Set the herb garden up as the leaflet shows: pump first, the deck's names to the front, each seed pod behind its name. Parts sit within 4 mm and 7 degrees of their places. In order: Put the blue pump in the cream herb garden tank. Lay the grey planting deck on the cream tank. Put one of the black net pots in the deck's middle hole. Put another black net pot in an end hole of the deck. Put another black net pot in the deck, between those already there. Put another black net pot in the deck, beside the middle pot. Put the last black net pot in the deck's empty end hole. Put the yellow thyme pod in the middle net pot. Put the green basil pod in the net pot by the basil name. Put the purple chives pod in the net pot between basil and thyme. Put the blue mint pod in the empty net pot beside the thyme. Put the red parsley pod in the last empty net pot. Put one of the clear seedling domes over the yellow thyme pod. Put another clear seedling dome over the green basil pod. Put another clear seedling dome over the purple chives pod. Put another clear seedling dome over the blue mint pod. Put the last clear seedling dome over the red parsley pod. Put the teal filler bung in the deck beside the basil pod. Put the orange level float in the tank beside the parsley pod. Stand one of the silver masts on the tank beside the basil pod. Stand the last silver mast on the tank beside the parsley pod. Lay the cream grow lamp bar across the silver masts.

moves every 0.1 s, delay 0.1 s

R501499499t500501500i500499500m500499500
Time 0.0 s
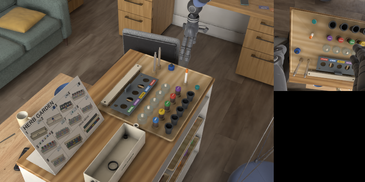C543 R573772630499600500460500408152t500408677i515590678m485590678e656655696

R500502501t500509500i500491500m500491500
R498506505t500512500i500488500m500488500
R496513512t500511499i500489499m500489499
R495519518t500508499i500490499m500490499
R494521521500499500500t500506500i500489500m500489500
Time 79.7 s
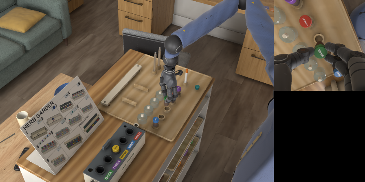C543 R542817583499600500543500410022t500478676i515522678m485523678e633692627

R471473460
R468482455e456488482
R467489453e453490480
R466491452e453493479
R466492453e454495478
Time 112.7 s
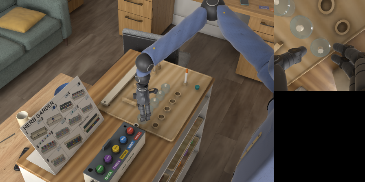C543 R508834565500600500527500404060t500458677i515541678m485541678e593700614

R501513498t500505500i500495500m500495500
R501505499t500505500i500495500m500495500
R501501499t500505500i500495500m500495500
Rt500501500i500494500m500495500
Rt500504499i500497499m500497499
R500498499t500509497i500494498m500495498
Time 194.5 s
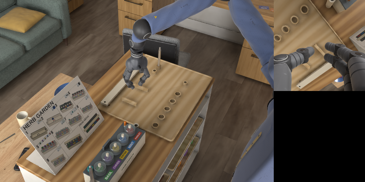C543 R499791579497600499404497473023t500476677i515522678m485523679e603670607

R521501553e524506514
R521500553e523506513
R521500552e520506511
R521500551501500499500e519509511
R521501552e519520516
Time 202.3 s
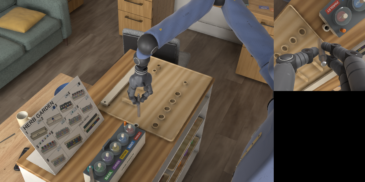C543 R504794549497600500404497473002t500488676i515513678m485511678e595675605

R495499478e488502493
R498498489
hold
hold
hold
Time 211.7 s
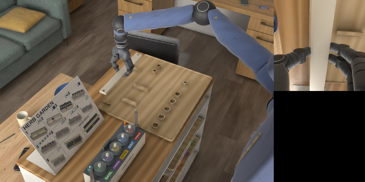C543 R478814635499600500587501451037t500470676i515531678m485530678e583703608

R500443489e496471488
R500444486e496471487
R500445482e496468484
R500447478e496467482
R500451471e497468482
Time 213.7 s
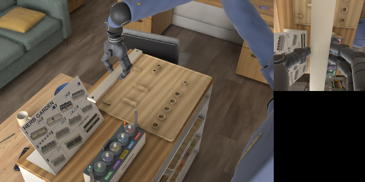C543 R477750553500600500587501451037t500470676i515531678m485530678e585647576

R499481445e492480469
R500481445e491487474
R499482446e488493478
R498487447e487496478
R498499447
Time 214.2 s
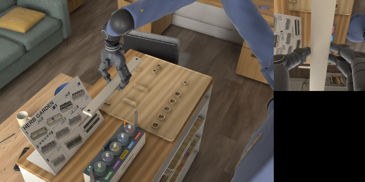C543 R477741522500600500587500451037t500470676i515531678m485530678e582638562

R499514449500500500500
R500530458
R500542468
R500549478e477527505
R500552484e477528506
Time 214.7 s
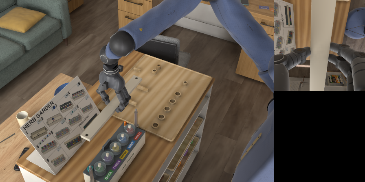C543 R476755501500600501587500451037t500470676i515531678m485530678e572643555

R500553489e479530508
R501553491e478534510
R501551494e479539513
R500545496
R501534498
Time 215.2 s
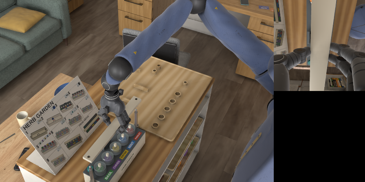C543 R476780496500600500587500451037t500470676i515531678m485530678e560659559

R501520498
R501507498
R501501498
hold
hold
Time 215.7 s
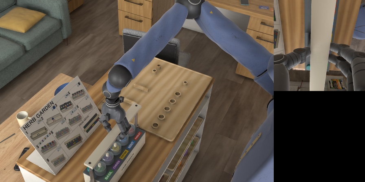C543 R476791496500600500587500451037t500470676i515531678m485530678e557667561

R499501499499500500500
R499503499
R500505499499500499500
R500506499
R500507498
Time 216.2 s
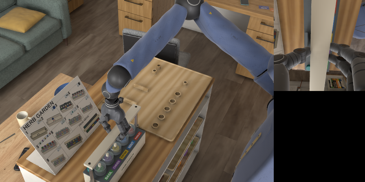C543 R476793496501600498587499451037t500470676i515531678m485530678e557668562

R501507498
R501506499
R501506499
R500505499
R500505499
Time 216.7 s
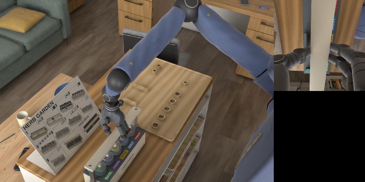C543 R476797496501600498587499451037t500470676i515531678m485530678e555671562

hold
R501500498
hold
Rt500525491m500478493
Rt500519494i500484495m500484495
Rt500507499i500494499m500494499
Rt500499500i500501500m500501500
Rt500498500i500502500m500502500
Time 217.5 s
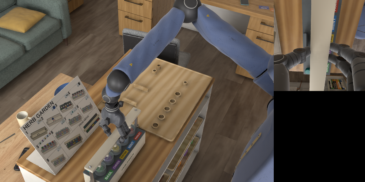C543 R476799496501600498587499451038t500469676i515531678m485530678e555672563

Rt500498499i500503500m500503500
Rt500497500i500504500m500504500
Rt500495500i500504500m500504500
Ri500502500
Rm500501500
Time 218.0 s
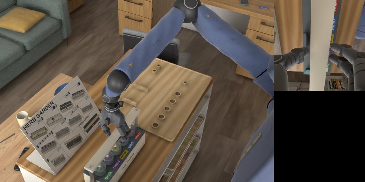C543 R476799496501600498587499451048t500465676i515536678m485535678e555672563

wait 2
R500493499
R501484499t500496500i500504500m500504500
R502470498t500487500i500513500m500513500e508482496
R505459496t500484500i500516500m500516500
R513456490
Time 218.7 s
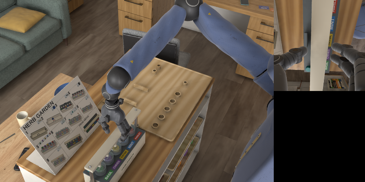C543 R476792496501600498587499451061t500458676i515541678m485541678e557668562

R523460485
R531470481
R534479479e513485502
R527487482
R517491488
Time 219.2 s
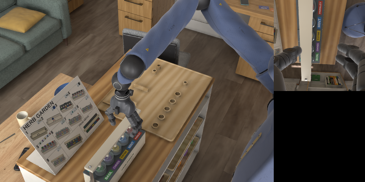C543 R489775489500600499587499451084t500446676i515552678m485553678e566656563

R508496494
hold
hold
R500499498
hold
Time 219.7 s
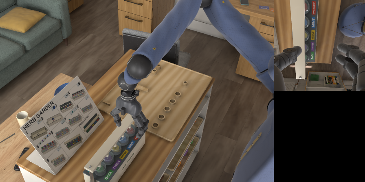C543 R493773487501600498587499451084t500446676i515553678m485553678e567654563

hold
hold
hold
hold
hold
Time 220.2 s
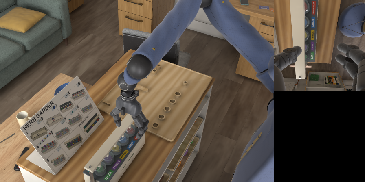C543 R493772486501600498587499451084t500446676i515553678m485553678e567655563

hold
hold
hold
hold
hold
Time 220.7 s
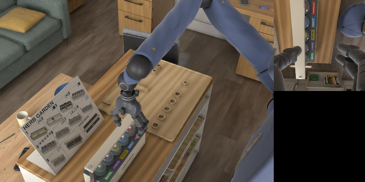C543 R493772486501600498587499451084t500446676i515553678m485553678e567655563

done
